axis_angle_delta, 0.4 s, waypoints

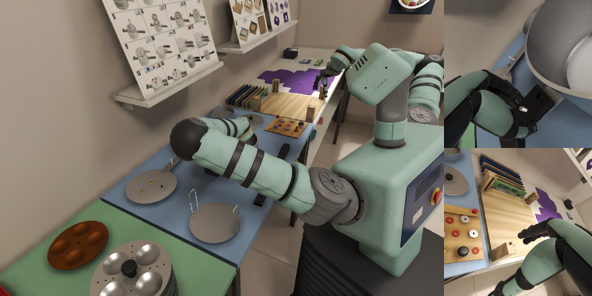R 537 -391 216, -1 1 -100, 90 -43 -1, 81, tips 13 -10 103, 18 89 104, 3 90 105. L 526 215 99, -2 5 -100, -91 -41 0, 27, tips 12 -18 105, 17 -58 105, 3 -59 105. Base. Camera -109 621 685, 68 -47 -56, -59 -80 -5

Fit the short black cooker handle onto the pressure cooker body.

right thumb: 0.0 0.0 0.0
left position: 0.0 0.0 -0.5; gripper: 3.1; thumb: 0.0 0.2 0.0; index: 0.0 -0.2 0.0; middle: 0.0 -0.2 0.0
base: 0.0 0.0 0.0
